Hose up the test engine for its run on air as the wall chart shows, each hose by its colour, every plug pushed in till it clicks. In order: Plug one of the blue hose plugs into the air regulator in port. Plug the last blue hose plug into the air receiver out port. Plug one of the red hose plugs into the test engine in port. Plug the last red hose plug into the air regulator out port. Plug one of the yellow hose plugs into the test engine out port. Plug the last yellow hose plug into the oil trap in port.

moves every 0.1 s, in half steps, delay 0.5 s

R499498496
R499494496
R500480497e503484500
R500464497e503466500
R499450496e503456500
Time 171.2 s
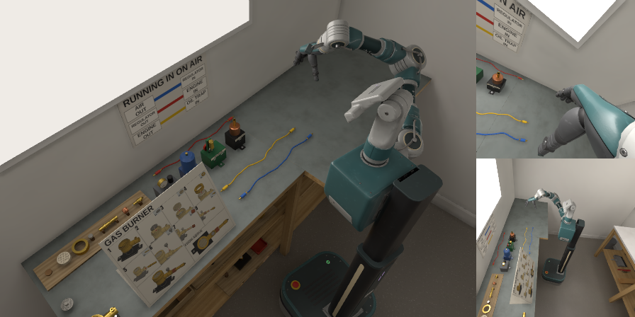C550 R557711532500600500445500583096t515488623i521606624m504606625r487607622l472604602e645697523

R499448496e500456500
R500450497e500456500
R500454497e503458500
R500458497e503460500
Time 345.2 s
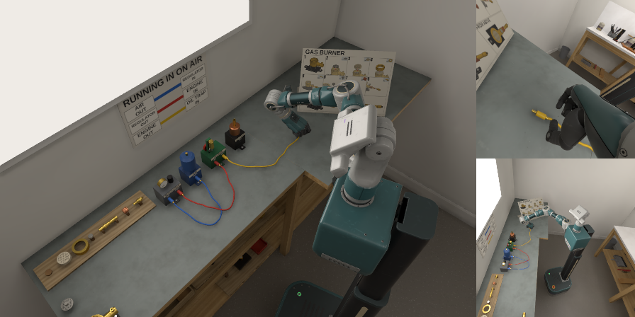C550 R559799535512597521586500450013t517527606i517567608m507543574r490541566l478539560e592716498

hold
R502500499
R505502503
R507504504
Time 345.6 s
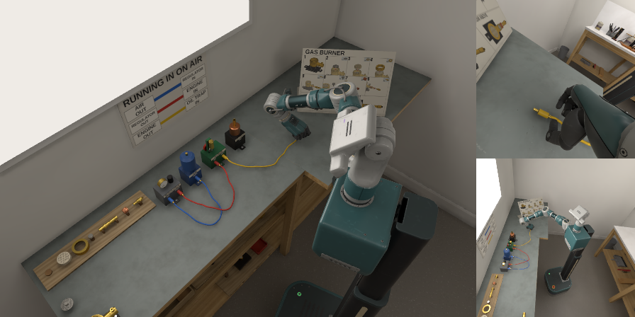C550 R559802535513597522586500449013t517527606i517567608m507543574r490541566l478539560e590718497

R507504504501498502500
R507504504
R507504504
R507506504
R505508503
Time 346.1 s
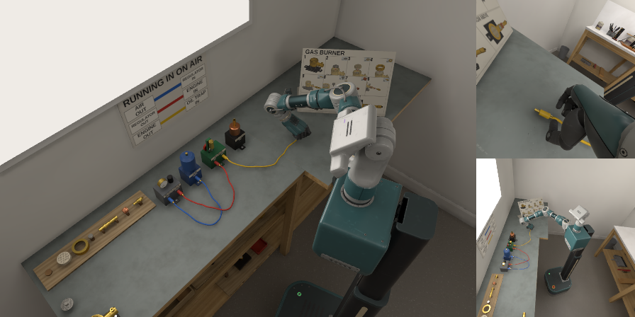C550 R560803536513597522586500449013t517527606i517567608m507543574r490541566l478539560e590718497

R504508501
R502508499e486500502
R502508499500500500500
R502508499
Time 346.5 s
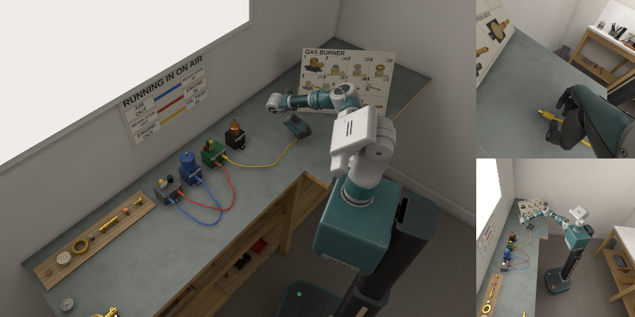C550 R561804538512597522586500449013t517527606i517567608m507543574r490541566l478539560e590718497

R501510498
R501510498
R501510496
R501510496
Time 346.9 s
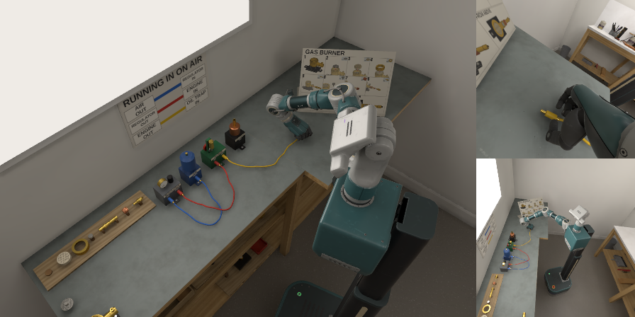C550 R562806539512597522586500450013t517527606i517567608m507543574r490541566l478539560e588718497

R501510498
R501498498
hold
hold
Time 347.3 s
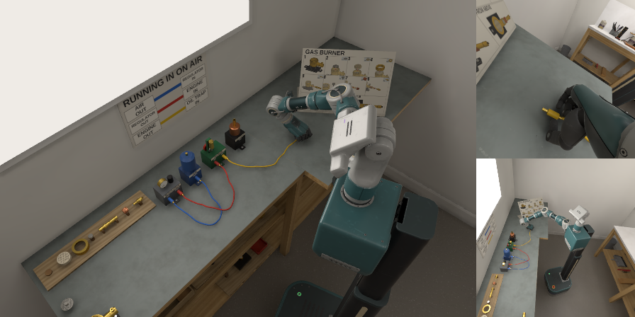C550 R562809539512597522586500450013t517527606i517567608m507543574r490541566l478539560e587719497

hold
hold
Rt500499501
hold
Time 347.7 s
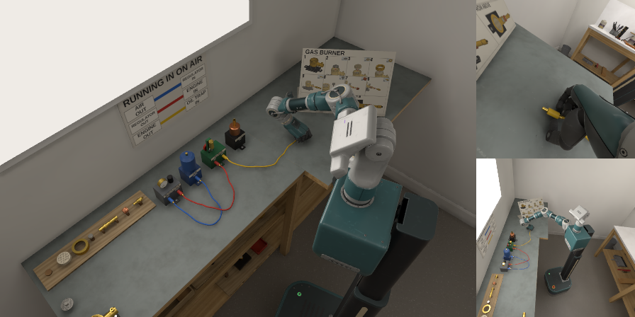C550 R562809539512597521586500450013t517527606i517567608m507543574r490541566l478539560e587720497

hold
R499502498
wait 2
Rt500503500i500496500
Rt501505500i501495500
Rt500504500
Rt500503500i501495500
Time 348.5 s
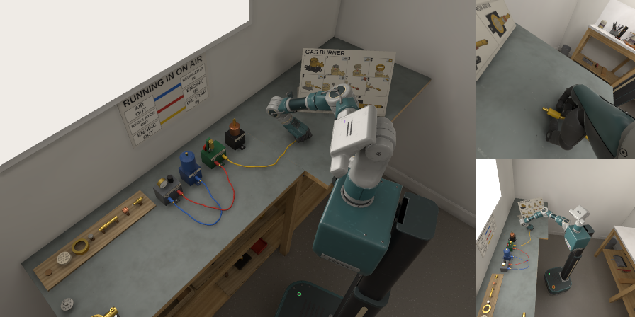C550 R562809539512597522586500450013t517527606i517567608m507543574r490541566l478539560e587720497

Ri500495500
Rt500502500i500495500
Rt500503500i500495500
Rt500504500i500500501
R501502498t500505498i501495497m500500499l501500499
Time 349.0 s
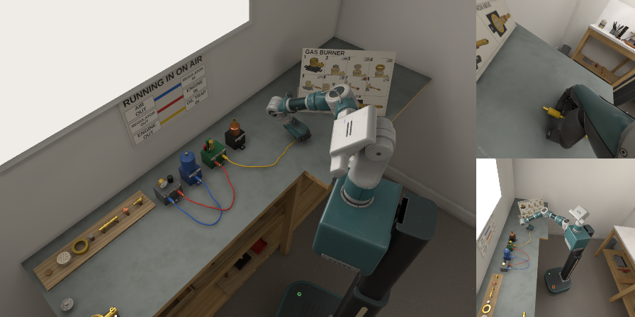C550 R562810539512597522586500450007t518531606i518562608m507543574r490541566l478539560e587720497

Rt502513493i503487492m500500497r500500497l501500497
Rt503520488i505480486
Rt503520488m500500497r500500497l501500497
Rt503521488i505480487m500500497r500500497l501500497
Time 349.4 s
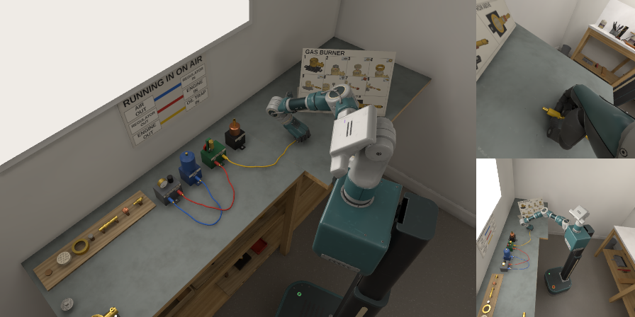C550 R562810539512597522586500450002t518533606i518557608m507543574r490541566l478539560e587720497

R501500498m500500497
Rm500500497r500500497l500500498
R501502498m500500497r500501497l500500498
hold
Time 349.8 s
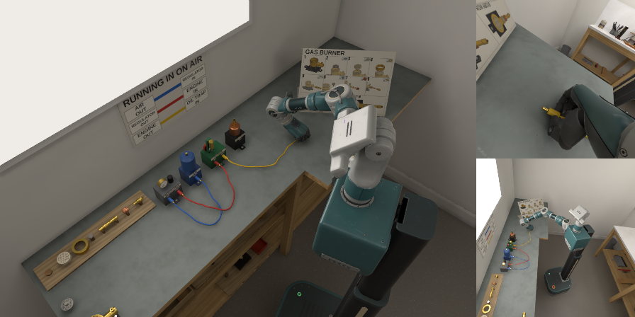C550 R562810539512597521586500450000t518535605i519556606m507543571r490541563l479539557e587720497

Rm500500497r500501498l500501498
hold
Rt503521487m500501498r499501498
hold
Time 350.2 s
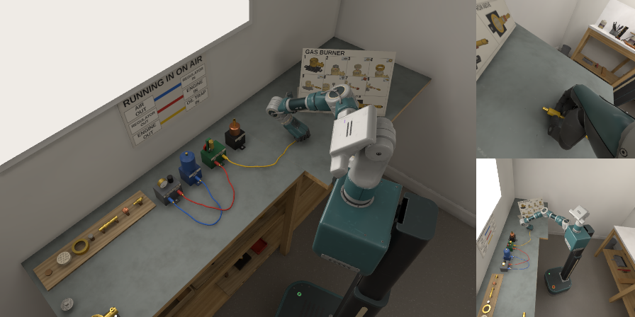C550 R562810539512597522586500450000t518535605i519556607m507543568r490540560l479539555e587720497

R501492498t502519489i504481488m500501499l500501499
R501476498t502518490i504483489r500501499
R498460494501498502500t501515492i503485491m500501499l500501499
R490448486501490504500t501510494i502489493m500501498r500501499l500501499
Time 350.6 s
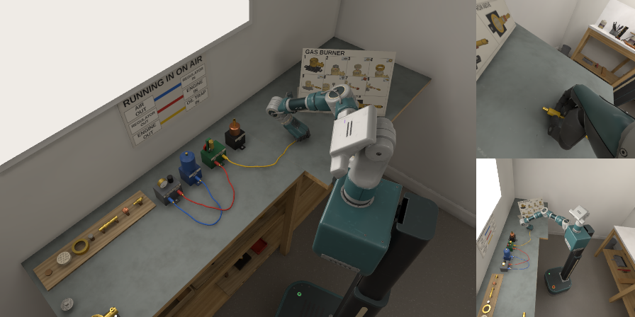C550 R562810539512597521586500450000t518535605i519556607m507544564r490542557l479540552e587720497

R481446478504482505500t501506497i502493496r500501499
R472458473504474507500i500492496
R464472467503468510500
R459484466501466510500m500500501
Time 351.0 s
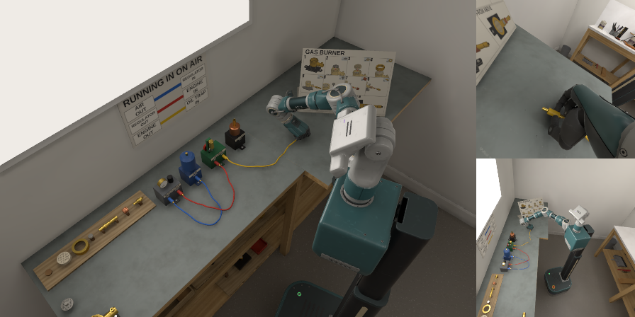C550 R562807539512597521586500450000t518535606i519556608m507545563r490542556l478541551e588719497

R459492466499466511500i501493496
R459496466499466513500t501506497
R459498466497466513500r500500501
R459498466497466513500
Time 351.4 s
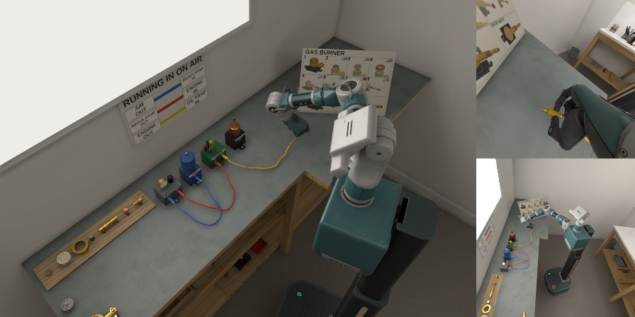C550 R556797534502597525594507466001t517534606i519557608m507546561r490543555l478542550e596714497

R459498466499466513500
R459498466499466513500
R462498467499466511500
R460498468499464513500
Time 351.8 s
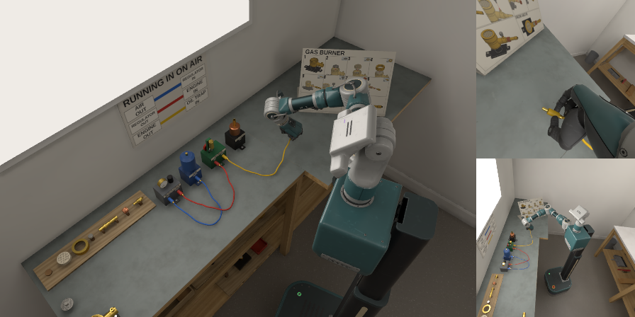C550 R546796526488597522598515491002t518534606i519557608m507546562r490543555l478542550e598713497

R459500466497464513500
R460500468497466513500
R460498468499466513500
R460500468499466513500
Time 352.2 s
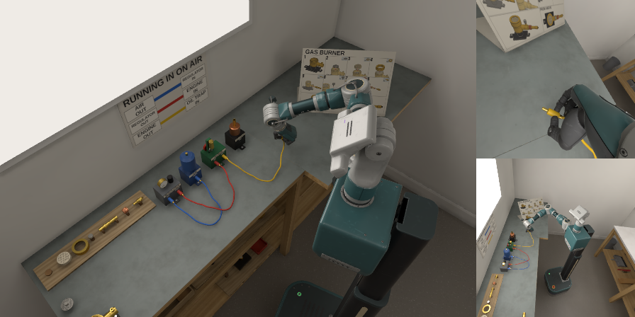C550 R537796519475595516596523515002t518534606i519556608m507546562r490543556l478542550e599712497

R460504468497466511500
R460508468497466511500e494498502
R458514470497466511500e486500502
R454522476494468510500
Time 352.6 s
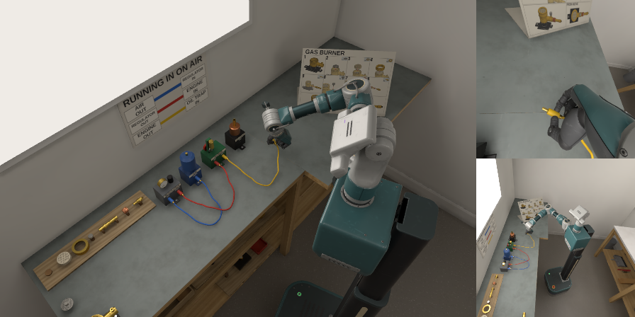C550 R528796512463592507586532539002t518534606i519556608m507546562r490543556l478542550e599713497

R456528485494474508500
R462522504497484505500l500500501
R471510516t501508496i501492496
R485502513t501506497i501493497
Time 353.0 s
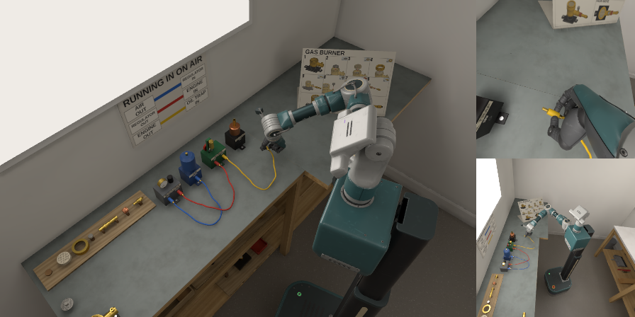C550 R518798506455589494571540558002t518534606i519556608m507546562r490543556l478542550e598713497

Rl501500500
hold
Ri501493496
hold
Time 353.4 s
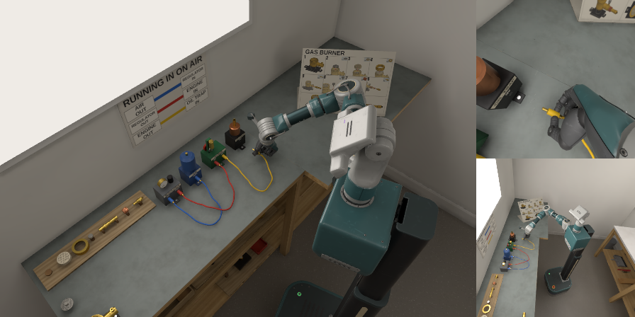C550 R510802506453587486562544566002t518534606i519556608m507546562r490543556l478542551e592715498

hold
hold
hold
R488498510499500498500t501508496i502492495e482492501
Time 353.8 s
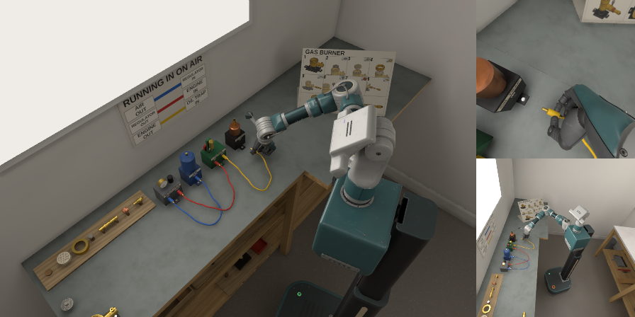C550 R509802506453587486562544565002t518534606i518557608m507546562r490543556l478542551e591715498

R473496522496500495500t501510495i502490494
R461496530494500493500
R461498530495502495500t501511494i502489494
R468496526
R478496519499500498500
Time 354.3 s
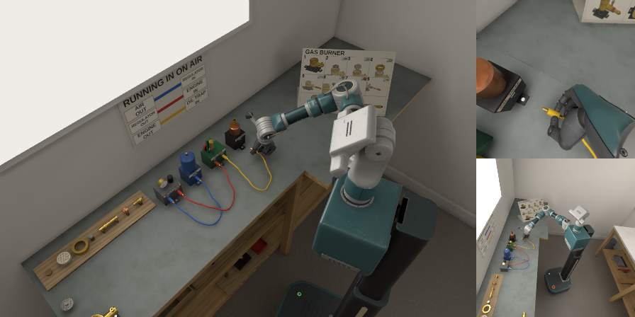C550 R509803506453587486562544565002t518534606i518556608m507546562r490543556l478542551e590714498

R490496509
hold
hold
hold
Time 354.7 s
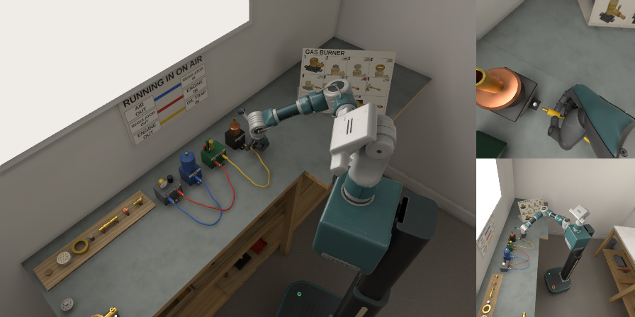C550 R501802513456588483564544563001t518534606i519556607m507546562r490543556l478542551e581715498

hold
R499500498
R498500499500504500500
R496500499499508498500
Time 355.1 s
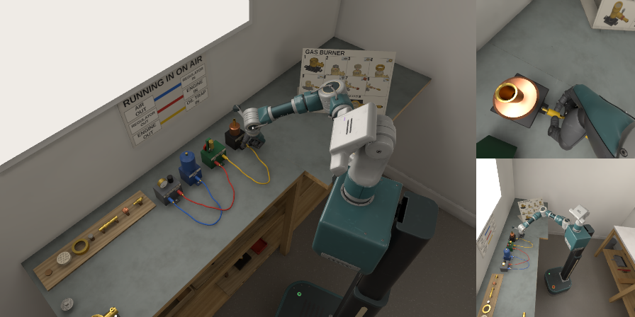C550 R499802515457589483564543563001t517534606i519556607m507546562r490543556l478542551e579715498

R494500502
R495500504500504500500
R497498503
R498496501
R498496499
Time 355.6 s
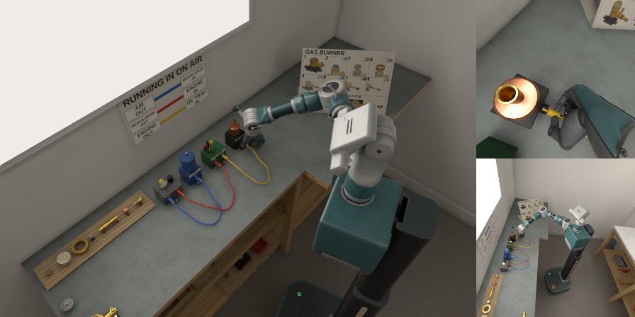C550 R499802515457589484566543562001t517534606i519556607m507546562r490543556l478542551e578715498

R496498499500502500500
R494498502
R492498502500502500500t502511494
R492498502t503514493i503487493
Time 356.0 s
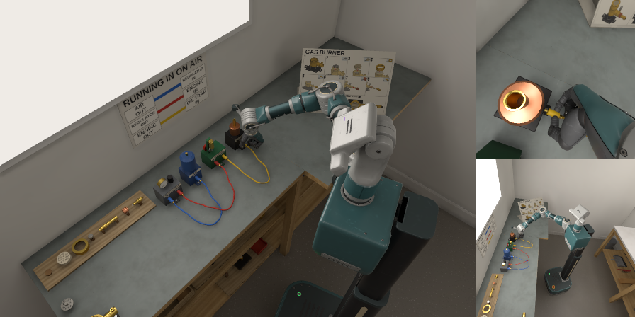C550 R497802516457589485567543560001t517534606i519556607m507546562r490543556l478542551e577716497

Rt503516491i503485491
Rt504518490i504483489
Rt504520488i504481487
Rt504522486i505479485
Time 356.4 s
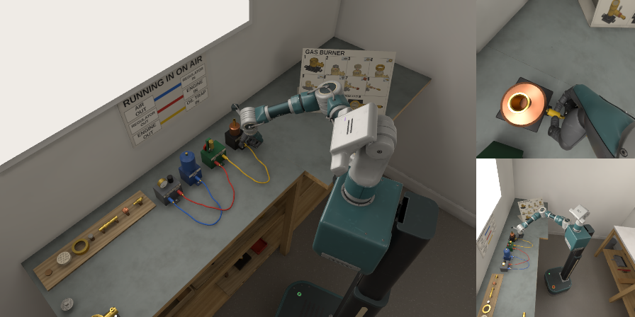C550 R497802517457589485568543559001t517535606i519556607m507546562r490543556l478542551e576716497

hold
hold
R493496504
R490496507
